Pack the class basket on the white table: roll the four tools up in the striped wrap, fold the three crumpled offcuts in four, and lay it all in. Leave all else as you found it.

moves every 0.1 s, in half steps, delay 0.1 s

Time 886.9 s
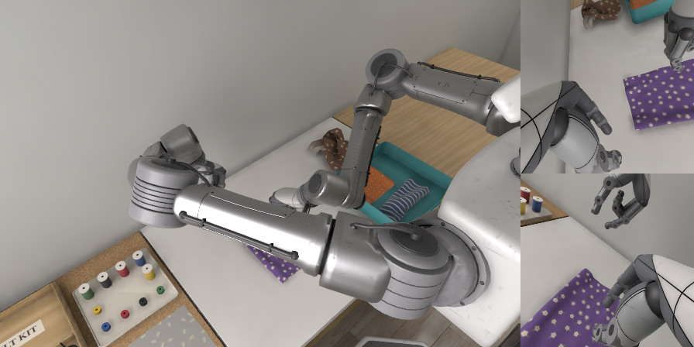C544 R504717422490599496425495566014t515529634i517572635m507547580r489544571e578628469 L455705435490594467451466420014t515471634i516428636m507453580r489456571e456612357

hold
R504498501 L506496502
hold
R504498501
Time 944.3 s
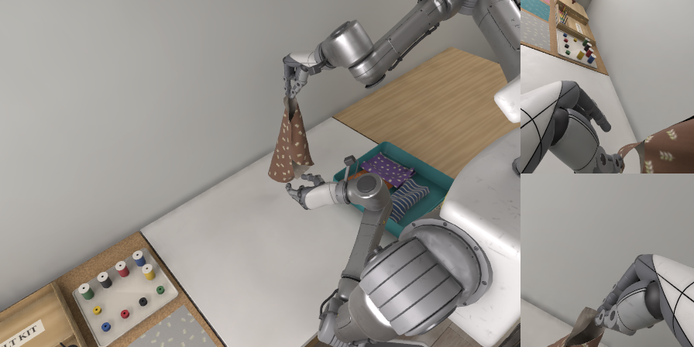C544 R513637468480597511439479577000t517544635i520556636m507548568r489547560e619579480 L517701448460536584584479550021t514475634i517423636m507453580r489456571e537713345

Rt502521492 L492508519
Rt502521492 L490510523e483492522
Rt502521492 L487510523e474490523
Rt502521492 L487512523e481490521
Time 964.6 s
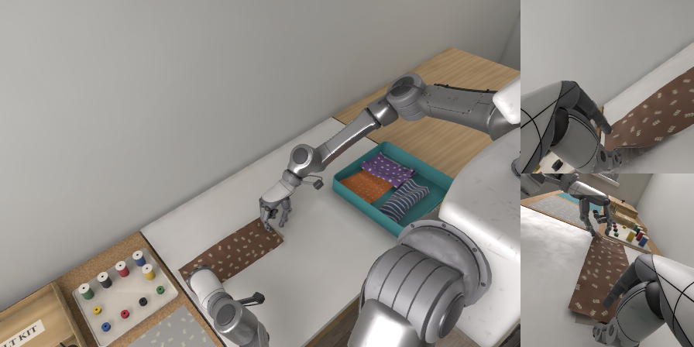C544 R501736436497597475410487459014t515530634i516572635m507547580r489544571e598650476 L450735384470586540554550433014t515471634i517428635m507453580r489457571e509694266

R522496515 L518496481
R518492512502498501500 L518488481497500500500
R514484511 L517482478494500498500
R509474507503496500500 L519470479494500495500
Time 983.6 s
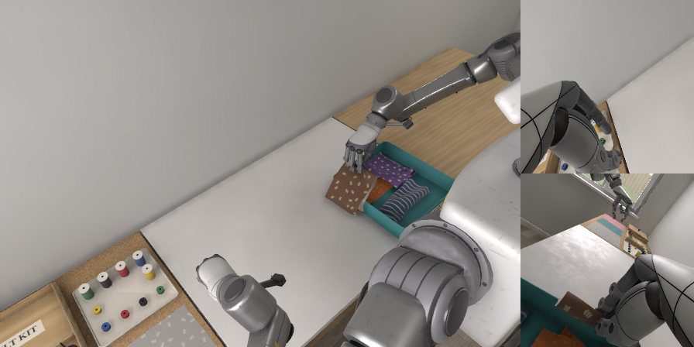C544 R568713471488597479424478439000t516535634i525549634m507551635r489552632e664628485 L466702366485597521560526424014t515470634i517428635m507453580r489457571e486652248

R523514516496500505500t502520493
R522514515496500505500t502520493
R523514516498500503500t502520493i497490495
R523512516499500504500t502520493
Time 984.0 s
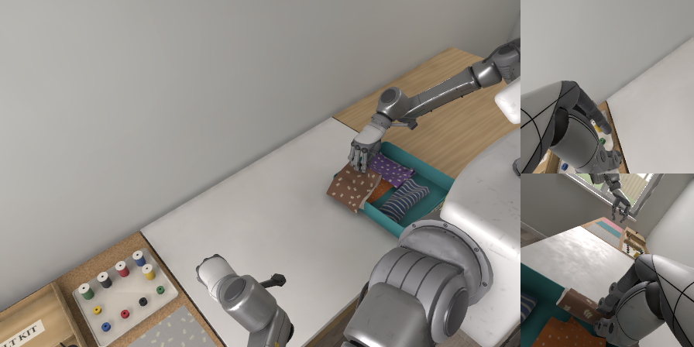C544 R572716474486596477424475440000t516535634i525549634m507551635r489552632e667631484 L466702366485597521560526424014t515470634i517428635m507453580r489457571e486652248

R523514516499500504500t502520493i496491496
R523514513498500503500t502520494i495493497
R522512515498500503500t502520493i495492496
R522512515498500503500t502520494i497490496
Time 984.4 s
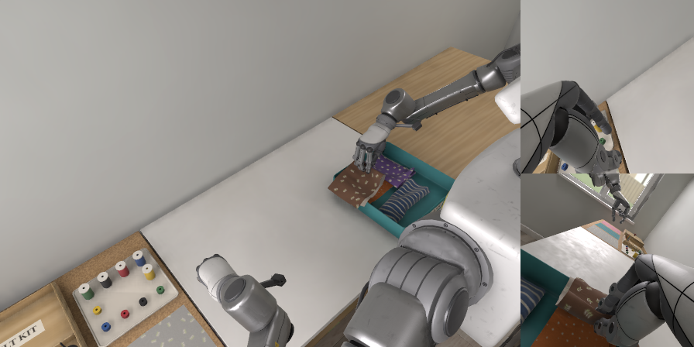C544 R577719478483595476425471440000t516535634i525550634m507551635r489552632e670634483 L466702366485597521560526424014t515470634i517428635m507453580r489457571e486652248

R520512513498500503500t502520493i497490495
R520512513498500503500t502520494
R522514515498500503500t502520493i495493497
R522514515498500503500t502520493
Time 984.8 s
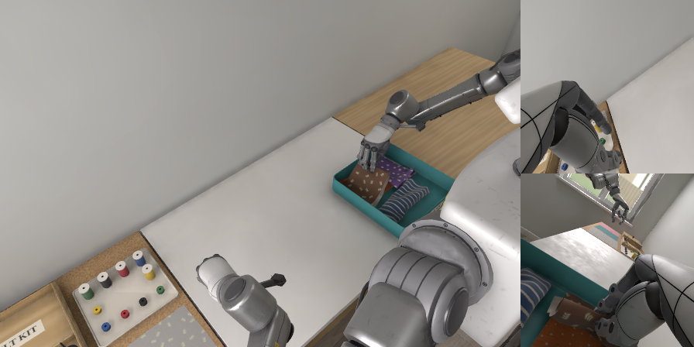C544 R581722481481594474426468441000t516535634i526549634m507551635r489552632e672637482 L466702366485597521560526424014t515470634i517428635m507453580r489457571e486652248

R520512513498500503500t502519493i496490496
R520512513498500503500t502520493
R520512513498500503500t502520493
R518512512498500503500t502520493i496492496
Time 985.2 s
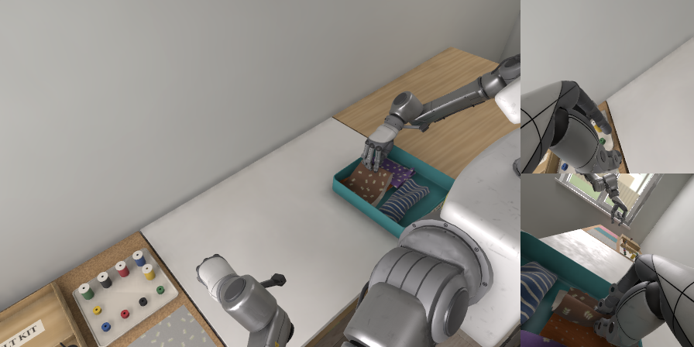C544 R585725484478593471427465442000t516535634i526548634m507551635r489552632e673639481 L466702366485597521560526424014t515470634i517428635m507453580r489457571e486652248

R517512511498500503500t502520493
R515512510t502520493
R515510510499500502500t502520493
R515510510498500503500t502519494
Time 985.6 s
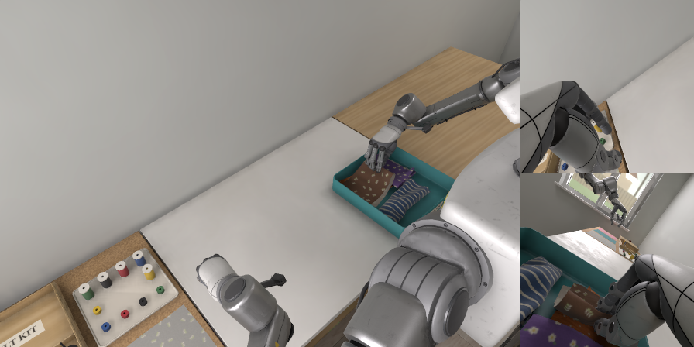C544 R588728487477592470427463442000t516535634i526550634m507551635r489552632e673642480 L466702366485597521560526424014t515470634i517428635m507453580r489457571e486652248

R515510510t502519494
R515510510500500503500t502519494
R514508508500500503500t502519494
R514508508499502502500t502519493
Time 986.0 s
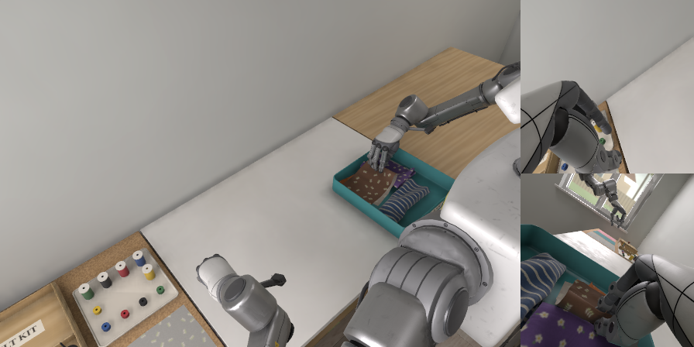C544 R591730489475592469428461443000t516536634i526550634m507551635r489552632e673644479 L466702366485597521560526424014t515470634i517428635m507453580r489457571e486652248

R511506506499500502500t502519493
R506502502499500502500t502519493
R502500501t502519493
R501500498t502519494
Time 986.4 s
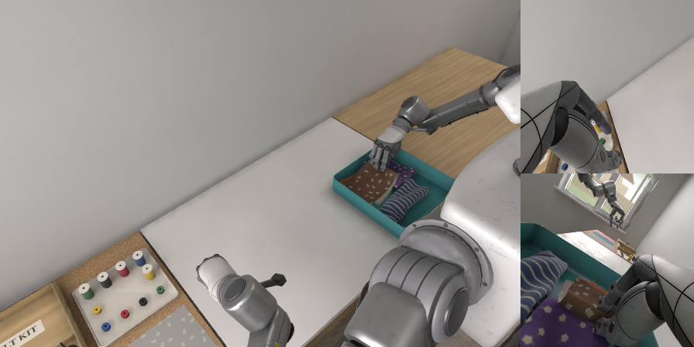C544 R592731490474591468428459443000t516535634i526550634m507551635r489552632e673645479 L466702366485597521560526424014t515470634i517428635m507453580r489457571e486652248

Rt502519494
Rt502519494
R501498498t502519493
Rt501516495i497494498m499497498r500503500
R501496498t500506498i499507501m499508500r500512501
R503494500t499496500i500518501m499518500r500516501
Rt499493501i501520501m500515500r500517500
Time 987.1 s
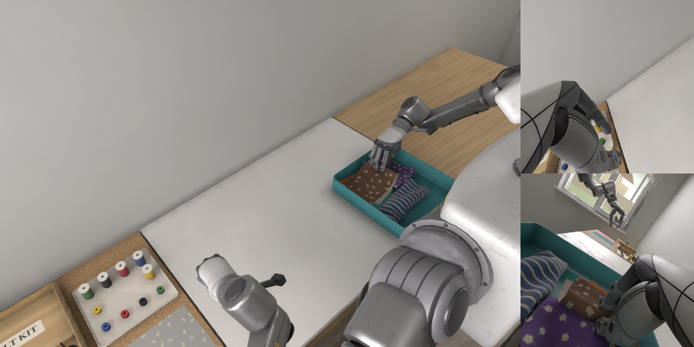C544 R592731490474591468428459443003t517538633i525556635m506559635r489562632e673645479 L466702366485597521560526424014t515470634i517428635m507453580r489457571e486652248

R503494500t498491501i500517500m500514500
Ri500508500m500506500
R500494500i499502500
hold
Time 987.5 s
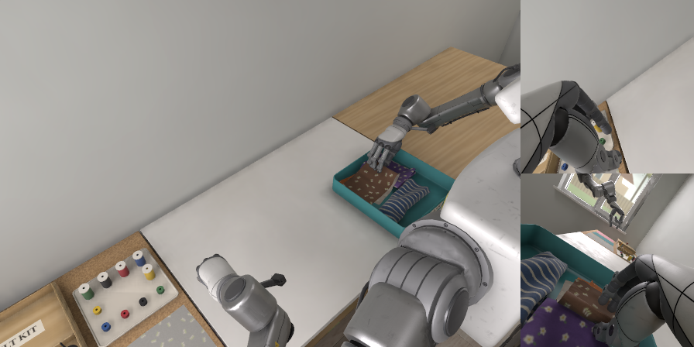C544 R592730490474591468428459443027t515529634i525572635m506572635r489572632e674645479 L466702366485597521560526424014t515470634i517428635m507453580r489457571e486652248

R503496500
R503496500
R504494501
R504496501
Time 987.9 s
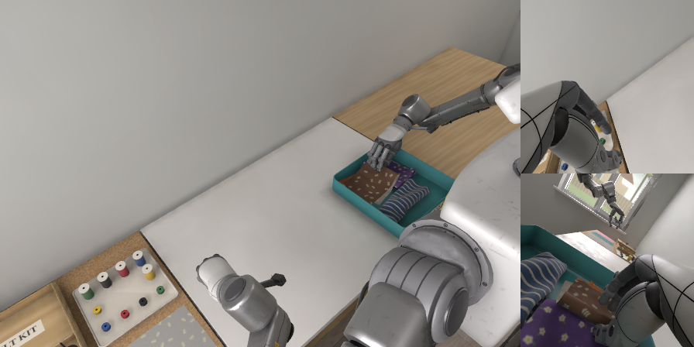C544 R593729491474591468428459443027t515529634i525572635m506572635r489572632e674644479 L466702366485597521560526424014t515470634i517428635m507453580r489457571e486652248

R509498505
R512498507
R515496510
R517496511
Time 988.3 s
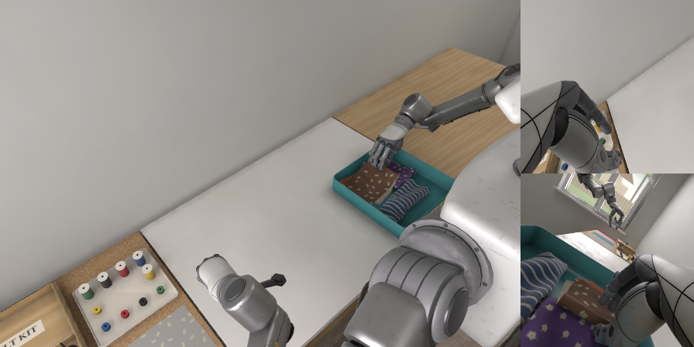C544 R594729492474591468428459443027t515529634i525572635m506572635r489572632e674644479 L466702366485597521560526424014t515470634i517428635m507453580r489457571e486652248

R518496512
R517496511
R515492510
R515488510
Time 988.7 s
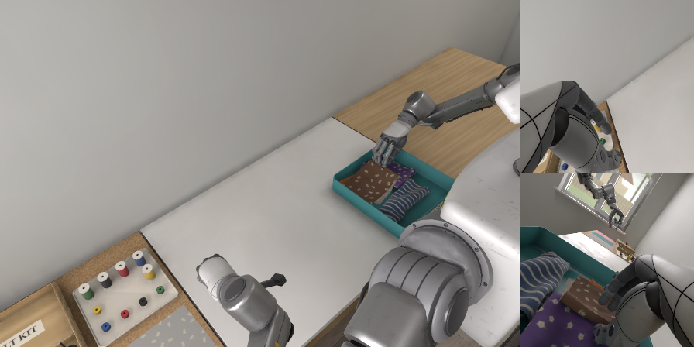C544 R598728495474591468428459443027t515529634i525572635m506572635r489572632e675643479 L466702366485597521560526424014t515470634i517428635m507453580r489457571e486652248

R515480510501500498500
R513472506502500497500 Lt500501500i500499500
R512464504502500497500 Lt499505500i499496500
R512462504502500497500t500499500i500501500m500501500r500501500 Lt499508500i500492500
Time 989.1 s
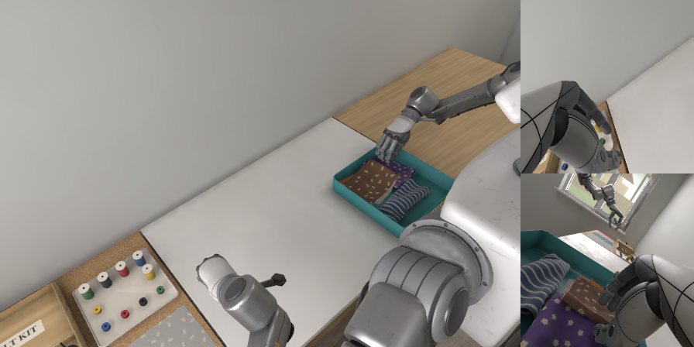C544 R601724497475592469428461443027t515529634i525572635m506572635r489572632e678639479 L466702366484597521560526424015t515471634i517427635m507453580r489457571e486652248

R513460503504500495500t499496500i500505500m500505500r500505500 Lt498510500i499490500
R514456498504500495500t499492500i500508500m500508500r500508500 Lt498511500i500489500
R515450497505500494500t498490500i500510500m500510500r500511500 Lt498511500i500489500
R515450497505500494500t498489500i500511500m500511500r500511499 Lt498511500i500489500
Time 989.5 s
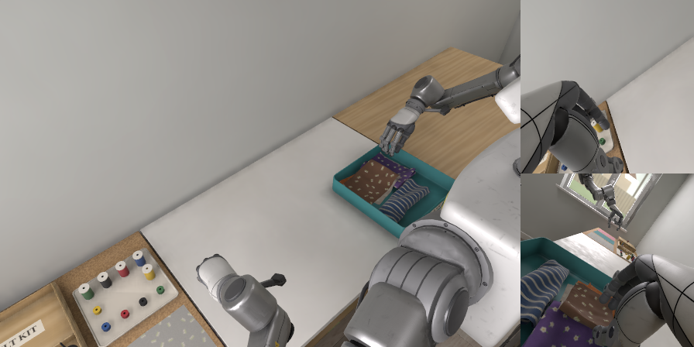C544 R604715497478593472426465442038t514524634i525578635m506578635r489578632e682631478 L466702366485597521560526424032t513483634i516416635m507453581r489457571e486652248

R515450497505500494500t498489500i500511500m500511500r500511499 Lt498511499i500489500
R515450494505500494500t498489500i500511500m500511500r500511500 Lt498511499i500489500
R517448491503504492500t498489500i500511500m500511500r500511500 Lt498511500i500489500
R520448488502508494500t498489500i500511500m500511500r500511500 Lt498511500i500489500
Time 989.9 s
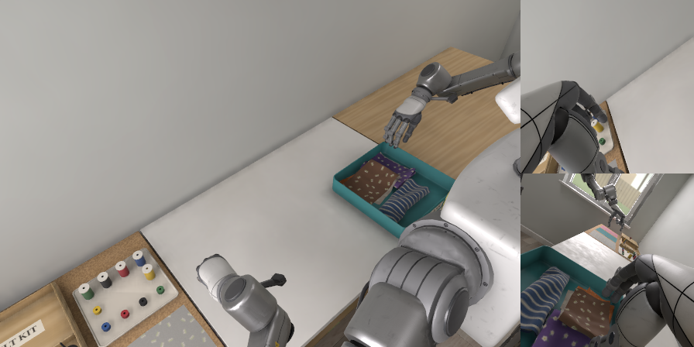C544 R607705497483596476424471441065t512511634i525592636m507592635r489592631e687622476 L466702366484597521560526424053t511496634i516401635m507453581r489457571e486652248

R520448485502512497500t498489500i500511500m500511500r500511500 Lt498511500i500489499
R521450481502516497500t498489500i500511500m500511500r500511500 Lt499508499
R522450479501518496500t498489499i500511499m500511500r500510500 Li500496499
R522450479501518496500t499492499i500505500m500509500r500508500
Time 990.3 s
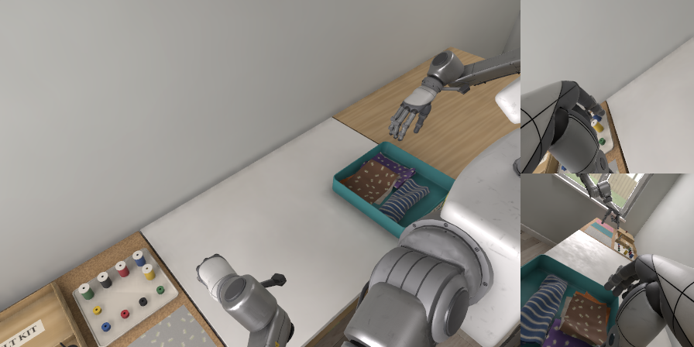C544 R611695494484597480418476448094t510496634i525606636m507606635r489606632e695612470 L466702366484597521560526424072t509509633i516389634m507453581r489457571e486652248

R522452482502518497500i500504499r500505500
R522454482502516497500i500502500
R517464485501512498500
R509476489500508500500
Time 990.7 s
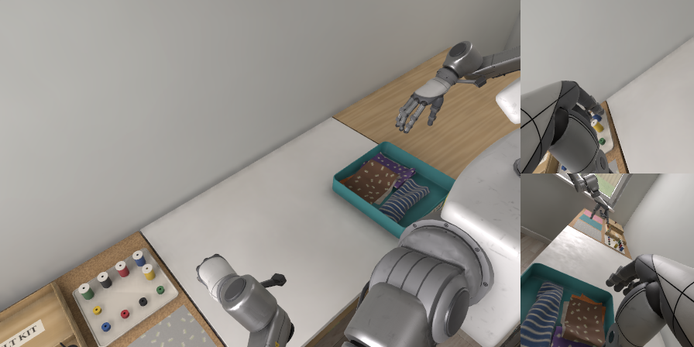C544 R616684490484597484411479459104t509490633i525613635m507613635r489613632e702603462 L466702366484597521560526424073t509510633i516388634m507453581r489457571e486652248

R505488494498504499500
hold
R501498498500500500500
hold
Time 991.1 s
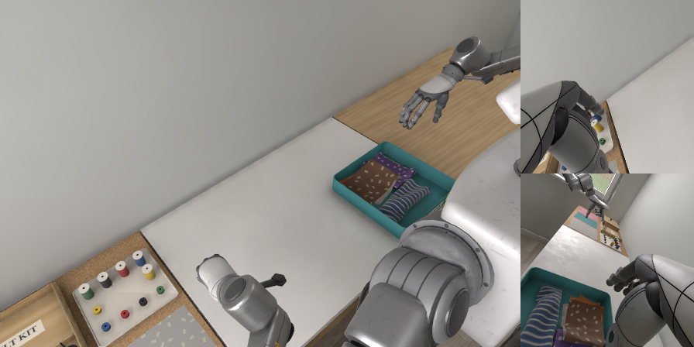C544 R617683490484597484410479461104t509490633i525613635m507613635r489613632e703601461 L466702366485597520560526424073t509510633i516388634m507453581r489457571e486652248

hold
hold
hold
R500500497 L497500498
hold
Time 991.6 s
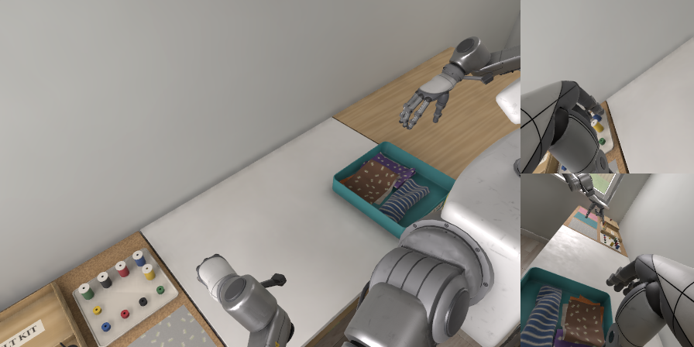C544 R617683490484597484410479461104t509490633i525613635m507613635r489613632e703601461 L466702366484597521560526424073t509510633i516388634m507453581r489457571e486652248

hold
hold
hold
hold
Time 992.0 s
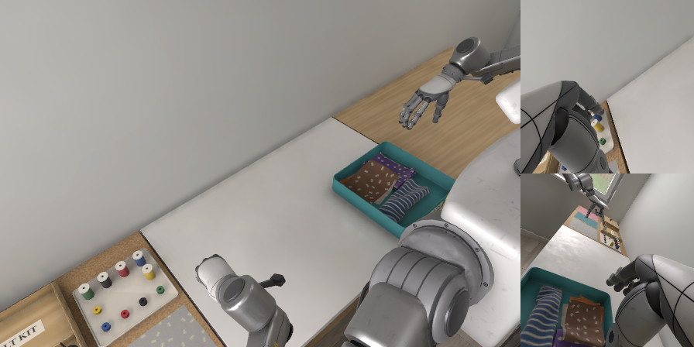C544 R617683490484597484410479461104t509490633i525613635m507613635r489613632e703601461 L465702366484597521560526424073t509510633i516388634m507453581r489457571e486652248

R500498497
hold
hold
hold
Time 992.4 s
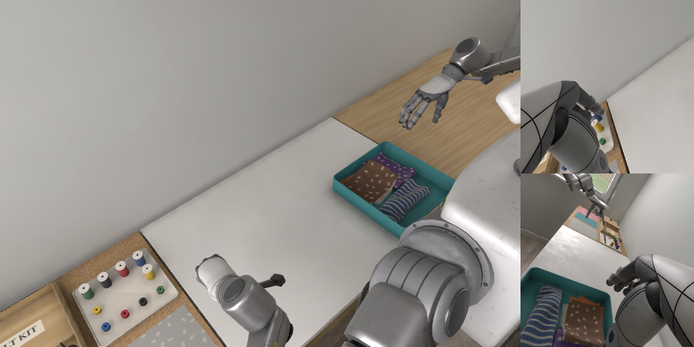C544 R617683490484597484410479461104t509490633i525613635m507613635r489613632e703601461 L465702366484597521560526424073t509510633i516388634m507453581r489457571e486652248

done
